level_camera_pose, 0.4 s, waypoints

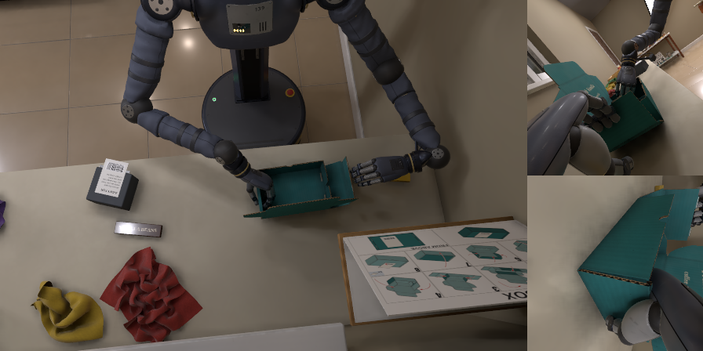R -11 1255 229, -1 71 -71, 99 12 11, 5, tips 13 38 123, 20 58 124, 4 58 124, -13 57 121, -27 58 109. L 311 1192 309, -57 81 -11, 80 58 15, 52, tips 15 -13 124, 21 -80 126, 4 -80 125, -13 -81 121, -27 -83 109. Base. Camera 1279, 0 97 24, 100 0 0
R497814307499571429599512511005t500500500i500500500m500500500r500500500l500500500 L578798327443581489580558515052t500500500i500500500m500500500r500500500l500500500 B500500500

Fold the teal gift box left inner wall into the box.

R497815307500570429599512511000t500517493i500491497m500499500r501499499 L561802323431571487570570513052t500501500i500501500l500499500
